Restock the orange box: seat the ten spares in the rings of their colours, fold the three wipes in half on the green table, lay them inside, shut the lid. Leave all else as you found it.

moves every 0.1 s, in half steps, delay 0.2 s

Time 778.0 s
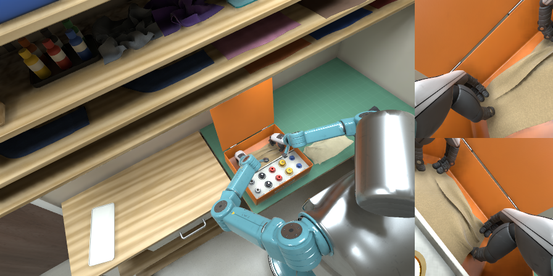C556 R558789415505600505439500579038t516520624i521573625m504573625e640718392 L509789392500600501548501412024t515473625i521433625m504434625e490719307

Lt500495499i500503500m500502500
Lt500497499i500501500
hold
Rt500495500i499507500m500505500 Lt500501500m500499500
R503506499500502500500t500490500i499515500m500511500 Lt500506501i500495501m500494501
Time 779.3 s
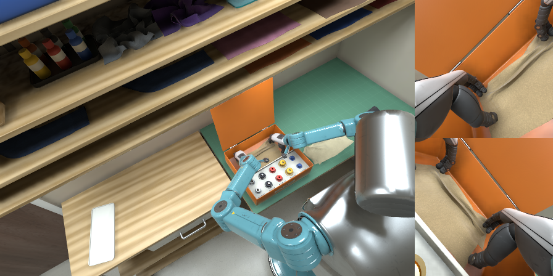C556 R558789414505600504441499581068t515507624i521594625m504586625e640719392 L509789392500600501548501412055t515488624i521418625m504417625e490719307

R501506498500502500500t501511500i500494501m500497500 Lt500493500i500504500m500501500
Rt501515500i500490501m500496500 Lt501487500i500506500m500504500
Rt501511500 Lt501483499i500508499m500505500
Rm500497500 Li500507500m500505500
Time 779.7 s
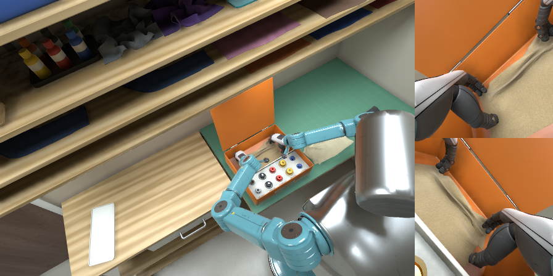C556 R558789414505600505442499581058t515514624i521590626m504584625e640719392 L509789392500600501548501412050t515485624i521421625m504418625e490719307

Rt500504500i500495500m500496500 Lt501489498i500507499m500505499
Rt500502500 Lt500496500i500504500m500504500
Rm500497500 Lt500497500i500503500m500504500
Rt500502500i500496500m500497500 Lt499500500
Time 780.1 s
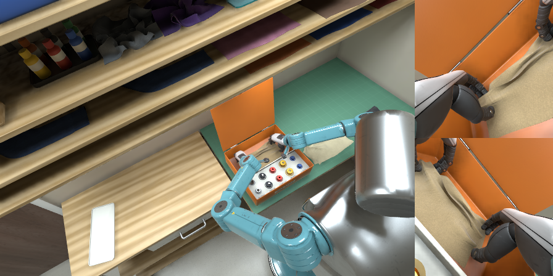C556 R558789414505600505442499581048t515519624i521585626m504580625e640719392 L509789392500600501548501412029t516471622i521429624m504424624e490719306

Rt500501500i500497500 Lt499501500m500503500
Lt499502501
Rm500499500 Lt500503501i500499500
hold
Rt500500499 Lm500500501
Lt500503501
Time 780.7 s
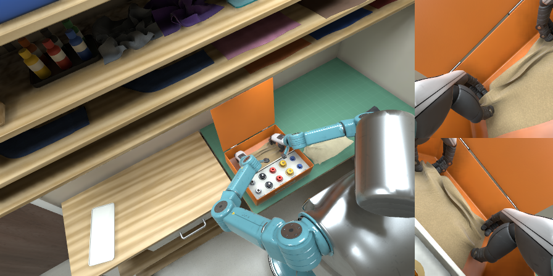C556 R558789414505600505442499581045t515520625i521583626m504576625e640719392 L509789392500600502548501412027t516471623i521430625m504428624e490719306

Ri500499500
Rt500499500 Lt499503501
R503506499 L499504497
R503500499 L499498497
R503490499496500498500 L499490497499500502500
R503476499497502501500 L499476497
R500466500496504503500t500496501i500496500m500502501 L503466495
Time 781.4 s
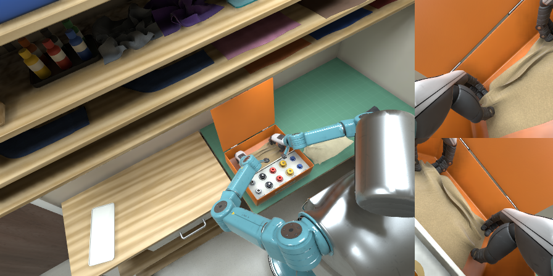C556 R558789414505600505442499581046t515519624i521583626m504576625e641719392 L509789392500600501548501412029t515473624i521430625m504428625e489719306

R499466497496508505500t500490501i500502500m500508501 L504464493t500506500i500496501m500498500
R496466494496510505500t500489500i500505500m500510500 L504466491498500499500t500512500i500491501m500493500
R496470494496510503500 L504472491
R498476495496508503500 L507478490498500499500
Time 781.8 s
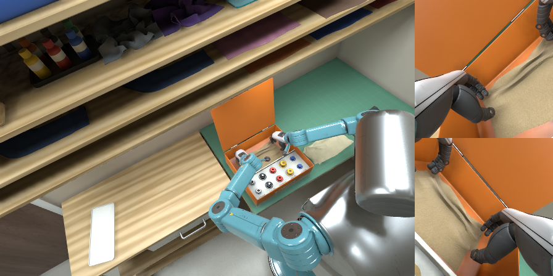C556 R558782414502600502445500584054t515513625i521582626m504581626e642717393 L509782390499600501548501412035t515477624i521427625m504427625e487717305

R498482495496506503500 L506484492
R499488497499504502500 L503488495
hold
hold
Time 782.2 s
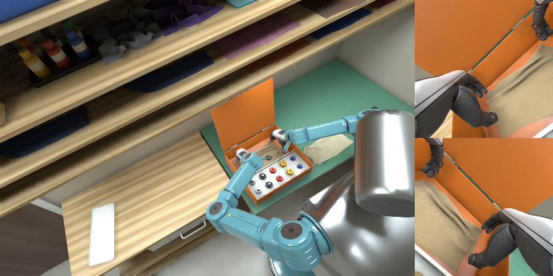C556 R557777412501600500450501587064t515507624i521586626m504587625e642716394 L511777389500600500548500412049t515486624i521421626m504421625e485716304

hold
R500502500t500506500i500497500m500496500
R496504503498500499500t500511500i500492500m500490500
R496508505t500513500i500489500m500488500
R495508506498500499500i500489500m500490500
